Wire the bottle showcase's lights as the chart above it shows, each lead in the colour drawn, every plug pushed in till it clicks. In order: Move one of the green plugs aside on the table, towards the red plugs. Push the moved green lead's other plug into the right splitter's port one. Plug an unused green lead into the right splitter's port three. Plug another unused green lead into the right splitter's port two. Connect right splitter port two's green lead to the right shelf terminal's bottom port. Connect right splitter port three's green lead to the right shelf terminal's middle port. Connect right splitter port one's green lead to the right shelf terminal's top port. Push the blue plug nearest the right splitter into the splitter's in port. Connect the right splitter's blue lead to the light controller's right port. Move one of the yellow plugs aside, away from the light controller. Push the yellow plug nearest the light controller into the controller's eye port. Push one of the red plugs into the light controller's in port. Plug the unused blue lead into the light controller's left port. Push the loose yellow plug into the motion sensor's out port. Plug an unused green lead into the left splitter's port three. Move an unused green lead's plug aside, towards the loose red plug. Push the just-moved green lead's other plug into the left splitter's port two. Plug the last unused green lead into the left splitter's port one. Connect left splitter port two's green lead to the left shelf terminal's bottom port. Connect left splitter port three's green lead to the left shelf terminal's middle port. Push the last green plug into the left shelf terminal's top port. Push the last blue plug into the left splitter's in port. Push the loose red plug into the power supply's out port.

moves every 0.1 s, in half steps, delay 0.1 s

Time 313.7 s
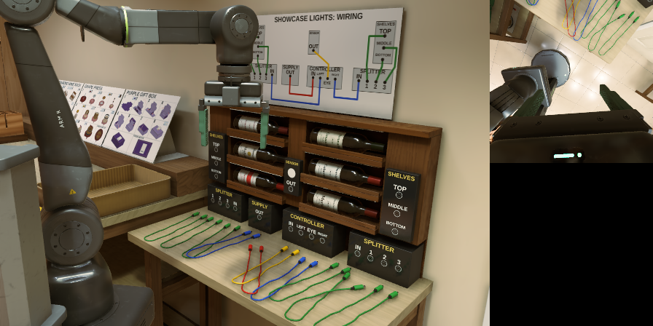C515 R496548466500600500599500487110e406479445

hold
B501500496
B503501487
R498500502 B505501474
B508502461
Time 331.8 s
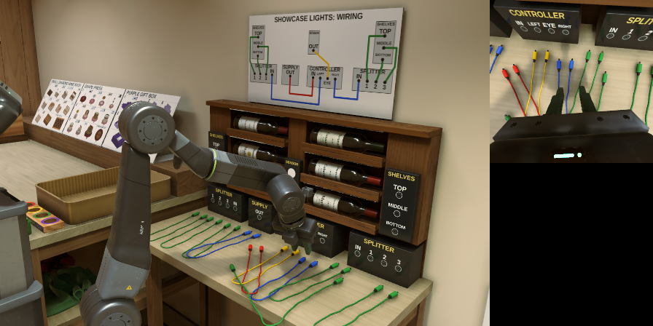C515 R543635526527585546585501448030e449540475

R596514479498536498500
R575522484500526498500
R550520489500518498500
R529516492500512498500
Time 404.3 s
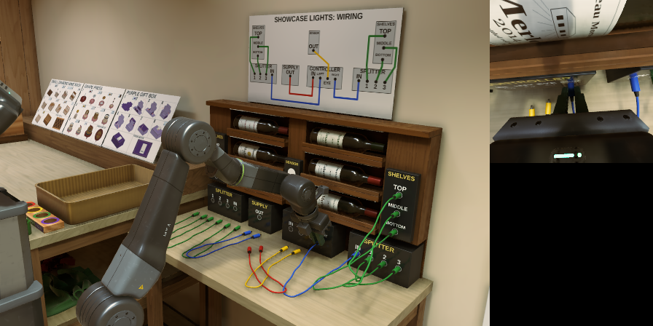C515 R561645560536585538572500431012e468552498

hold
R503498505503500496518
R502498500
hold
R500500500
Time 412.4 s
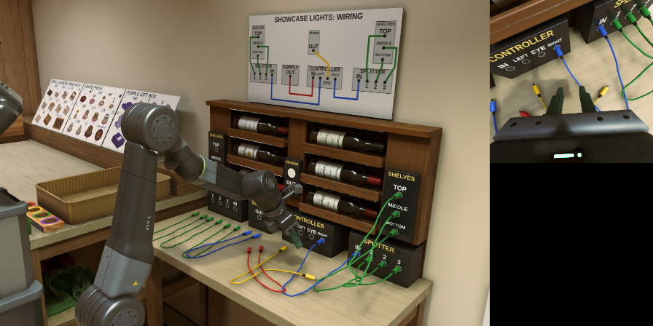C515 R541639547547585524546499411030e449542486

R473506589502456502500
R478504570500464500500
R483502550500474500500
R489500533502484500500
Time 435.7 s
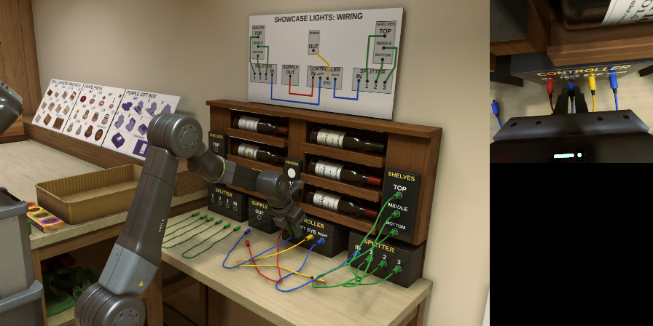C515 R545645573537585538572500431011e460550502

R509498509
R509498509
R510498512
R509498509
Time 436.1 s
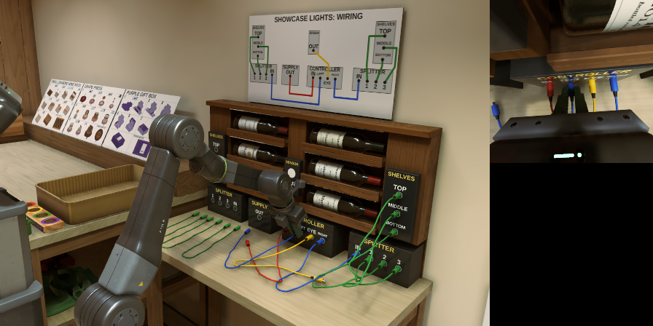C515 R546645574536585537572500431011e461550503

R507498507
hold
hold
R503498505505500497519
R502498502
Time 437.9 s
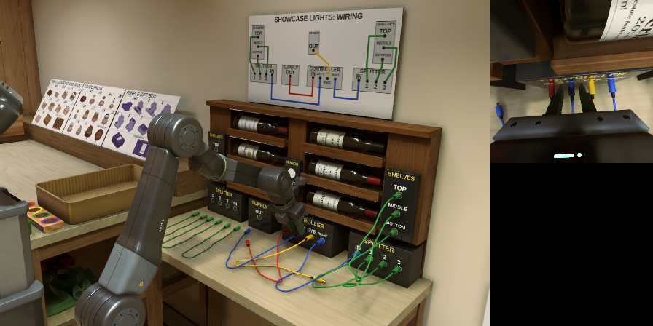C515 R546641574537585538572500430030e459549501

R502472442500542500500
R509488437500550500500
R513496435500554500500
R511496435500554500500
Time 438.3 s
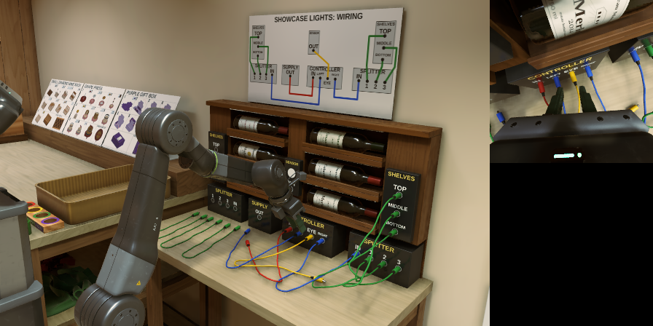C515 R546635562546585526549500413030e454546495

R511496435500554498500
R510498433498554498500
R510498433498554500500
R510498433500554500500
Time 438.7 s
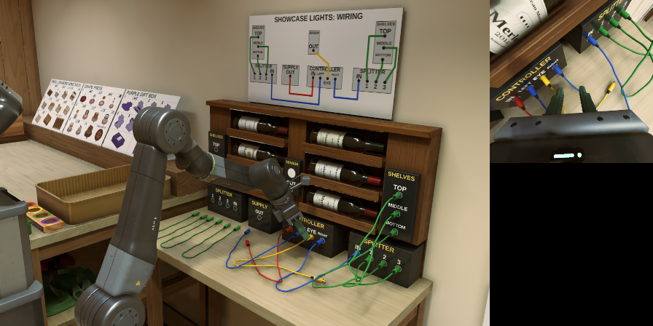C515 R549635548553585506511500401030e454545493

R511502433500554500500
R510508429500552500500
R510516433500544500500
R508522441500536500500
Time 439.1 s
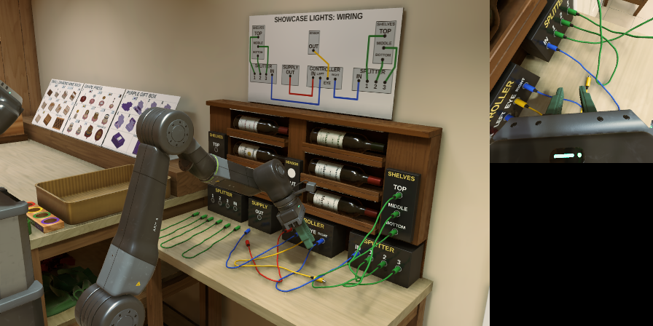C515 R551636534551585485472500404030e456545493

R506520456500524500500
R502516470500514500500
R500508484
R499504492498504500500
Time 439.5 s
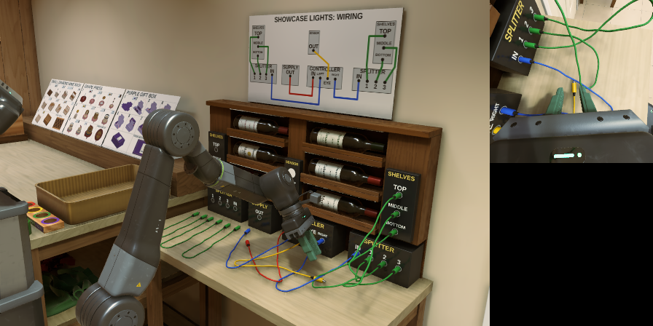C515 R553640525547585477455501411030e459546493

hold
R498498500500500500500
hold
hold
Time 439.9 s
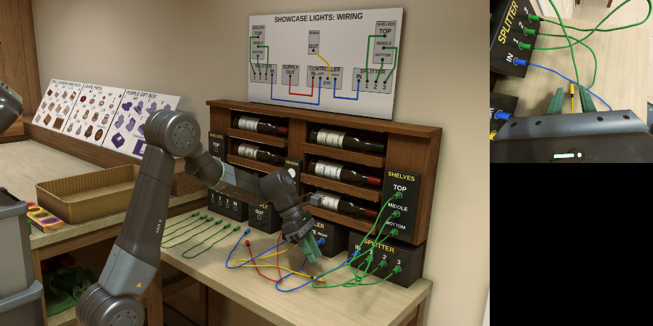C515 R553641523547585475452500412030e459547494

hold
R508504503500502500493
R515508506
R515520508500502500500
R511528506500502498500
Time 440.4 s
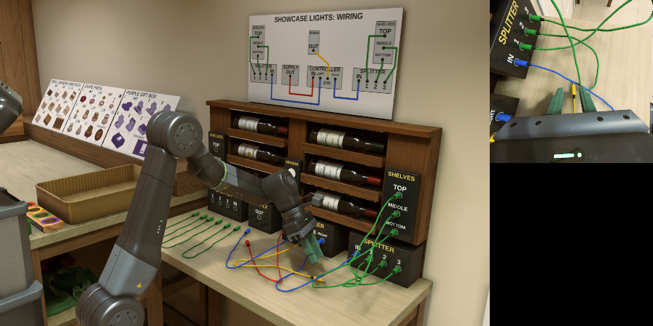C515 R555642524546585474452500412030e461548495

R506536503
R500538498
R491532489
R486524482
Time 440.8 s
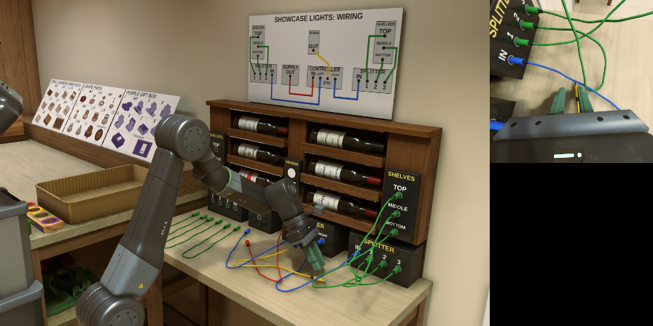C515 R556649525546585474451500413023e465550498

R490520484
R495520493
R498516498
R498508498
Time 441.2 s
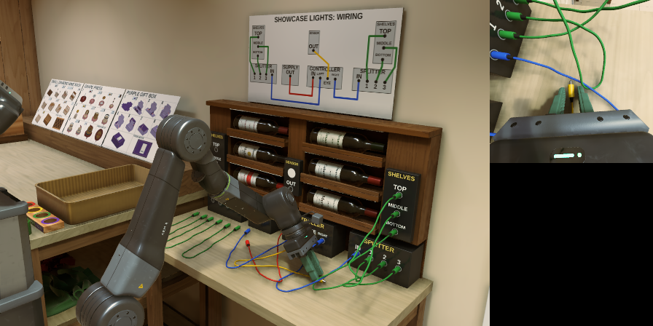C515 R555654522547585474451500413023e466550498

R498502498
hold
hold
R498498500500500500477
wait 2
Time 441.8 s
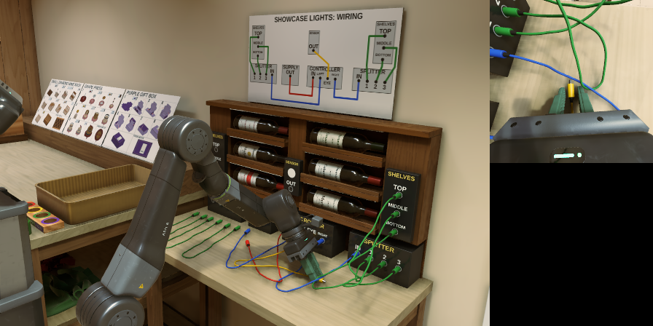C515 R555656522546585474451500413023e466551498

hold
hold
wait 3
R498488500
R498476500
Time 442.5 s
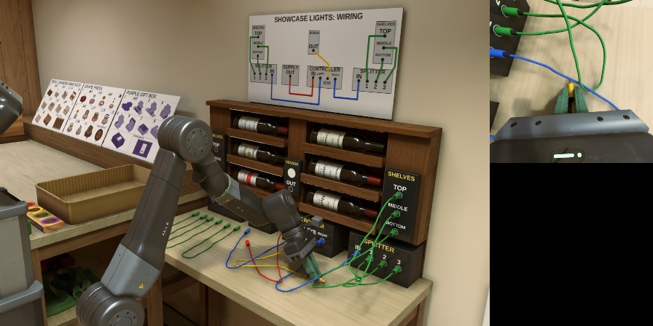C515 R555656522546585474451500413012e466551498

R493468507
R490466515
R490454511
R493440505
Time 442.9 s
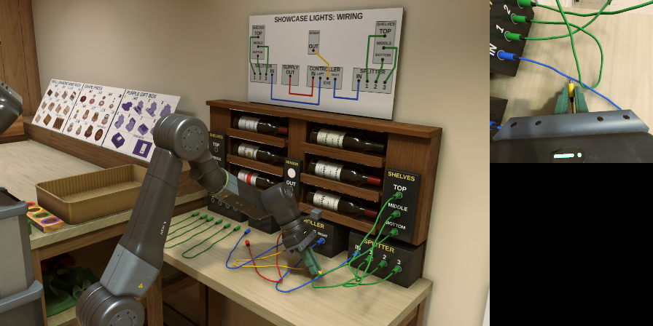C515 R554650524547585474451500413012e463549497

R486430510500490500500
R475428523500476500500
R458432537500462500500
R447440547500450502500
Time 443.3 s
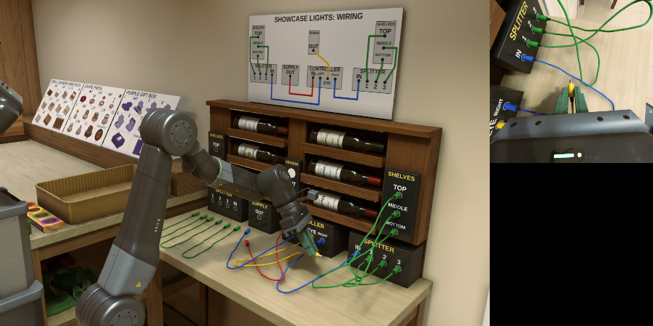C515 R551636527549585478458500409012e456545492

R442444552500446502500
R440446552502444500500
R440446552502444500500
R442448554500444500500
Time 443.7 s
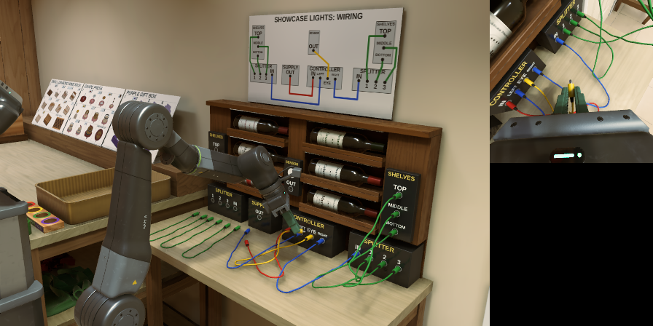C515 R539624538553585498496500400012e444540483

R449450559500446500500
R455454562500446500500
R466462570500444502500
R479470578502444502500
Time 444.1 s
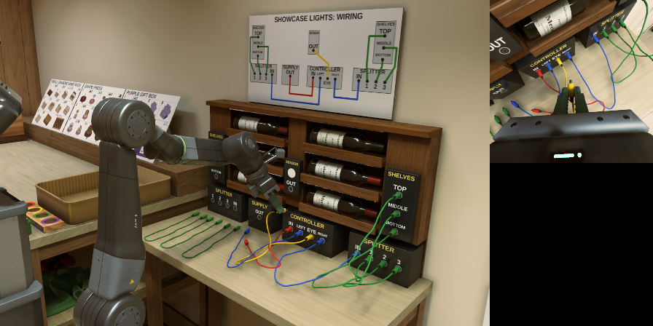C515 R529615549551585517531500405012e436538477

R500482589502450500500
R519490594500458500500
R533500581500472500500
R536502560502486500500
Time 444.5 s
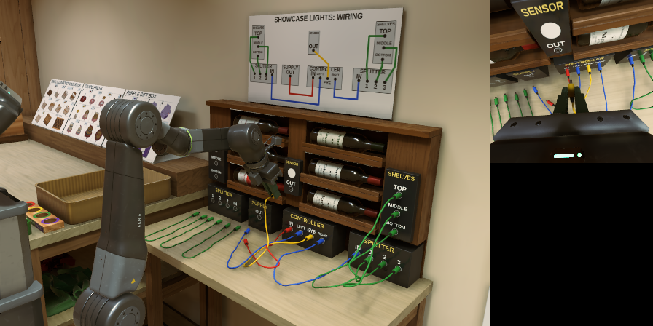C515 R527609569539585536568500426012e441540484

R529500536
R521500523
R510500512
R503500505
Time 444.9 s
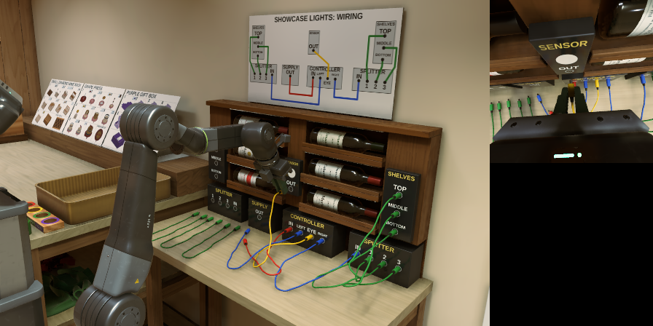C515 R533610579536585538572500431012e447543492

R500498500
hold
R500498498
hold
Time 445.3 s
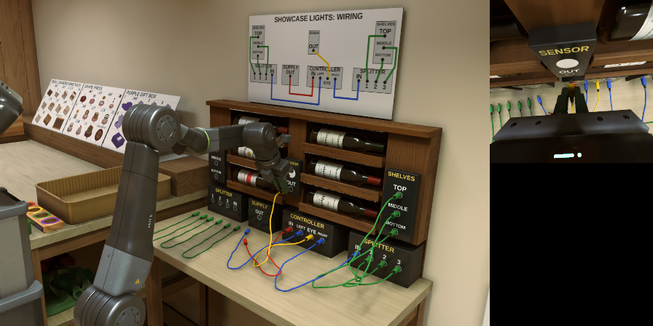C515 R534610580537585538572500431012e448543493

hold
hold
R500498500
R502498502
R503498505
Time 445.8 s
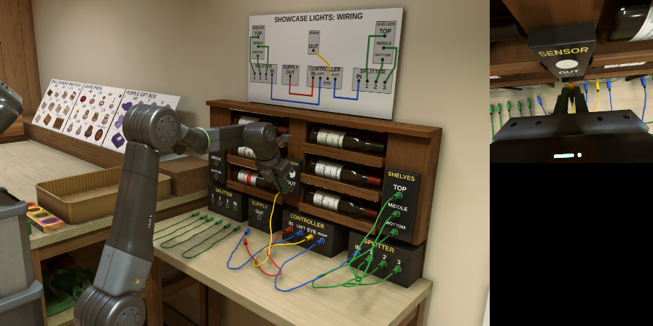C515 R534610580537585538572500431012e448543493

R505496507
R507496507
R505498505
R505500505
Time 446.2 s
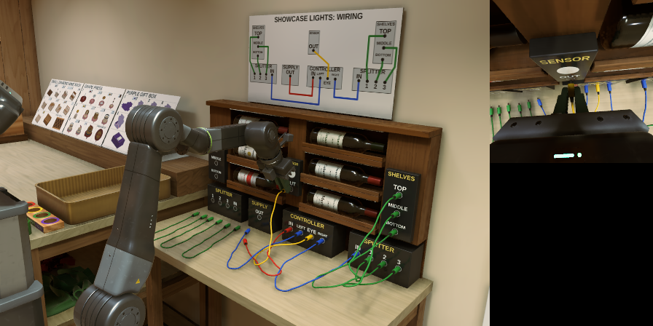C515 R536610581537585538572500431012e449544495

R505498505
R507498505
R509498507
R509498509500500498500
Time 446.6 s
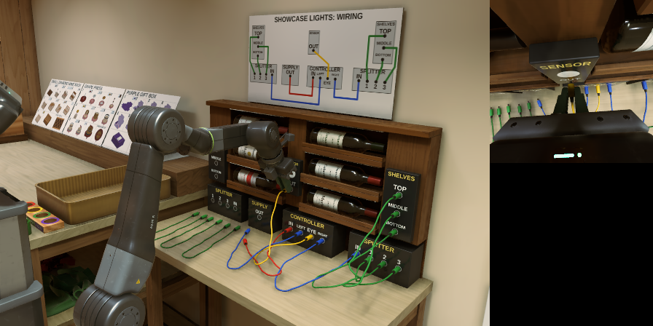C515 R537610582536585538572501431012e450545496

R511498510
R511498510
hold
hold
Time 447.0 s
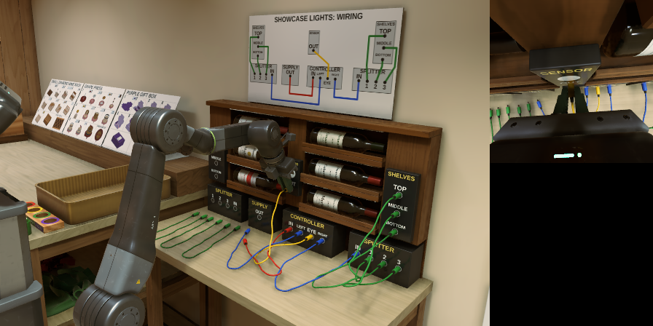C515 R538610583536586537572500431012e451546498

R504498503502500498518
hold
R502498500
hold
hold
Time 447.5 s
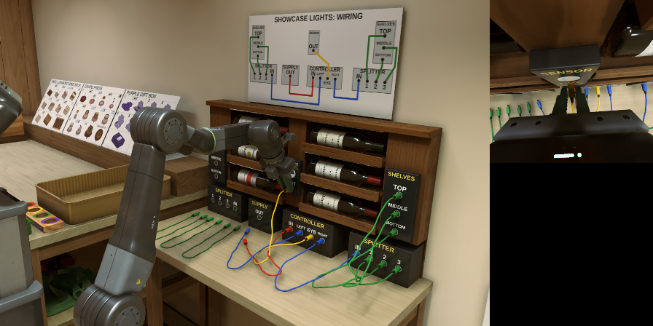C515 R538610583536585538572500431015e451545497

hold
hold
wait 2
R488486488
R473472478
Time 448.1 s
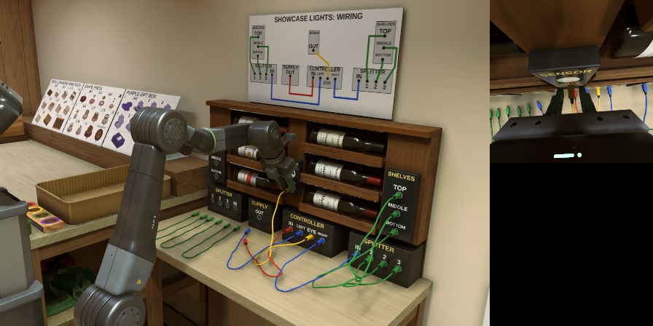C515 R538610584536585538572500431030e451545497

R449470477
R425480485500498500500
R403494500500496500500
R393510515500494500500
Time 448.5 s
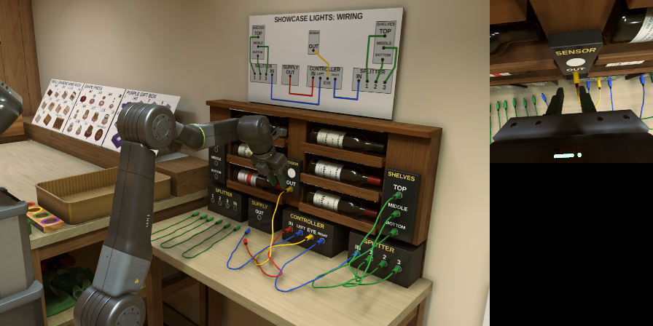C515 R528605580536585539572500431030e444542490

R396526534500494500500
R404536547500494500500
R415546561500494500500
R424550568500494500500
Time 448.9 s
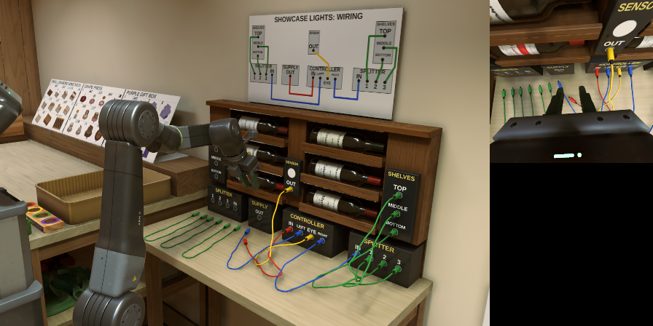C515 R506609586535585540575500434030e437540487

R431554573500494502500
R435556576500494502500
R436558578502494500500
R436556578502494500500
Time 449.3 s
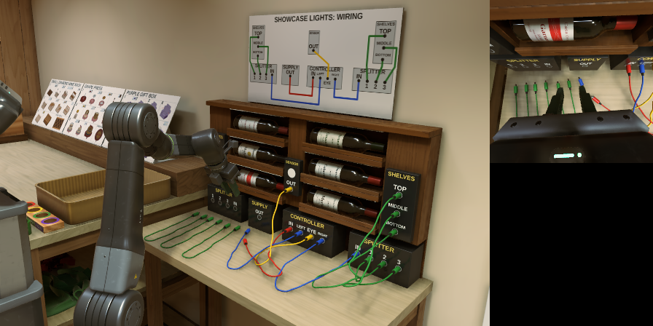C515 R491621602533585541578500437030e436543498

R439556576502494500500
R441554574500494500500
R449546563
R457538550502496500500
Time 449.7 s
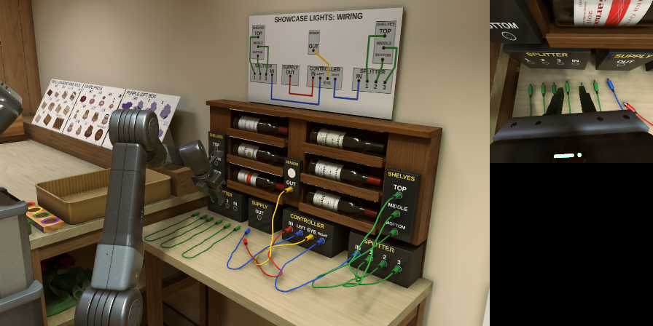C515 R479632617532585542580500440030e433549513

R469526534
R481516522
R490506511
R495502503
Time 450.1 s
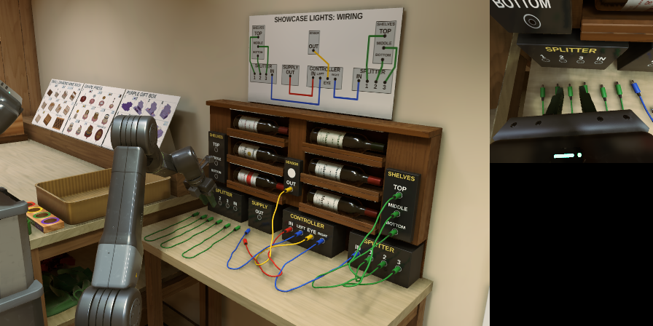C515 R471640627531585543581500442030e431554521

R498498500500498500500
R500498498
hold
hold
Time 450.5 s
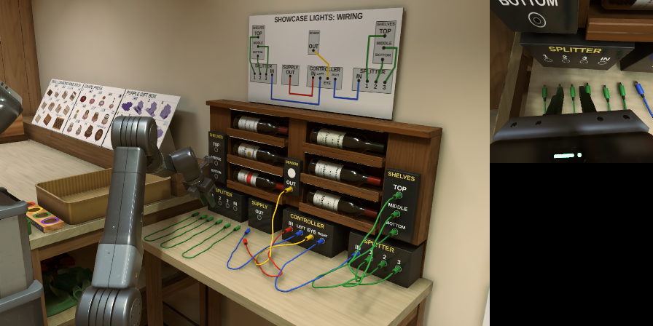C515 R470641629531585543582500442030e431554522

hold
hold
hold
R501496496
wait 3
R501512496
R502530498500498500500
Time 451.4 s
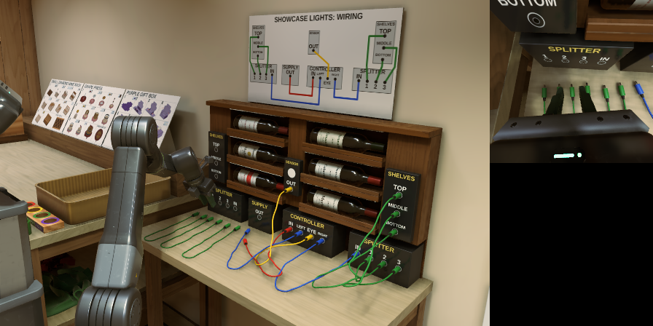C515 R470641629531585543582500442030e431554522

R502544498
R500550498
R500546498
R500534498
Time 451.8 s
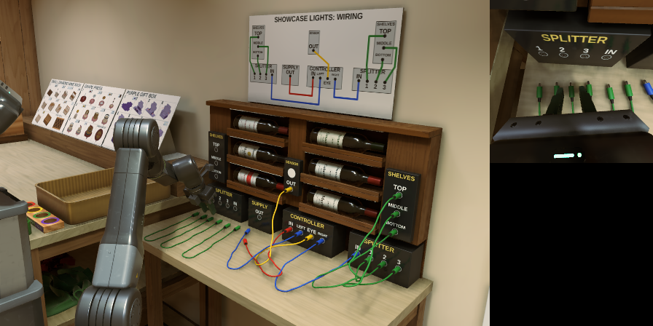C515 R470650629531585543582499443030e431557525

R501522496
R501512496
R500504498
hold
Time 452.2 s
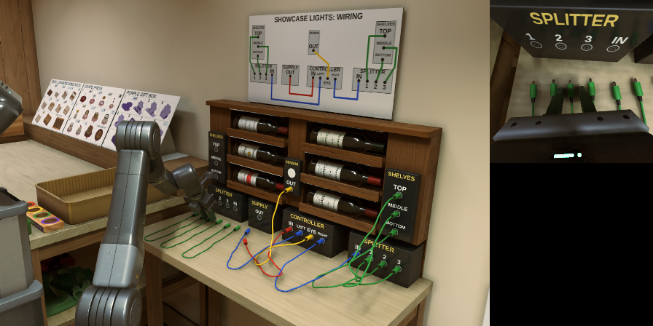C515 R470656629531585543582499443030e432558527

hold
R500498498502500500470
hold
hold
hold
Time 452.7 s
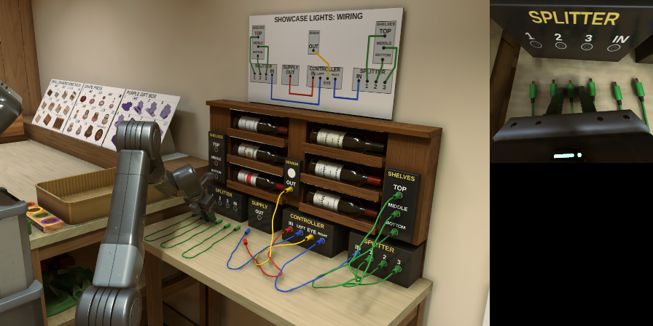C515 R470656629530584544582500443027e432558527

hold
hold
R500494498
R500480498
R503464496
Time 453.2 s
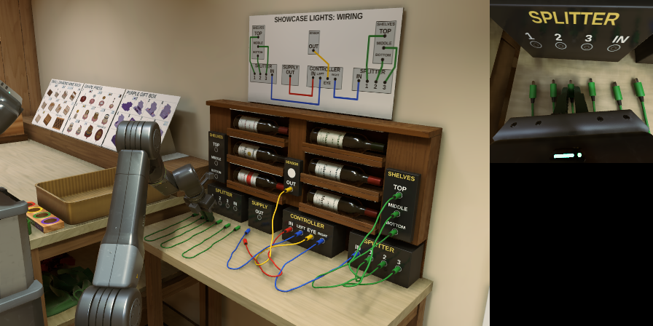C515 R470656629530585544582500443011e432558527

R503444496
R508434499500502502500
R522430499500512502500
R538442501500520500500
